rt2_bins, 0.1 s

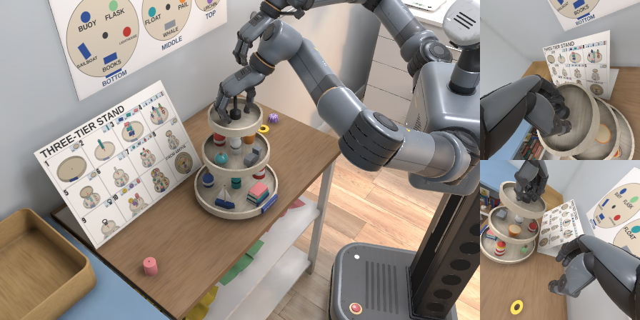R 600 -128 304, 0 -1 -100, 77 64 0, 42, tips 17 18 124, 26 76 125, 6 76 125, -13 40 67. L 598 120 297, 0 -1 -100, -88 -48 1, 40, tips 17 -18 123, 26 -75 125, 6 -75 125, -15 -75 121. Base. Camera 393 1018 970, 16 -72 -68, -98 -21 0

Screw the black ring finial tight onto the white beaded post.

0 128 128 128 128 128 128 144 128 128 128 128 128 128 128 128 128 128 128 128 128 128 127 128 128 173 174 128 126 128 127 130 128 128 129 128 128 129 128 128 128 128
